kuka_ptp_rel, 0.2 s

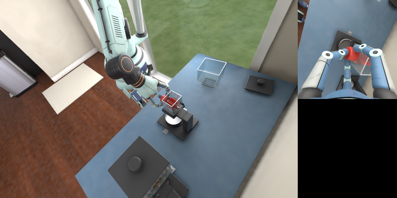R joints 37 19 105 42 55 -58, 429 -186 160, 27 36 -89, 96 -13 23, 22, tips 0 -5 145, 22 12 146, -23 13 146. Torso joints 175. Base. Camera 747 -443 686, -54 32 -78, 71 67 -22

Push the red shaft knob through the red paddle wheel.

GRIP(7.3)
SET_thumb({thumb_x 0.0, thumb_y -3.5, thumb_z 2.5})
SET_index({index_x 12.4, index_y 1.2, index_z 6.4})
SET_middle({middle_x -11.8, middle_y 3.8, middle_z 6.4})
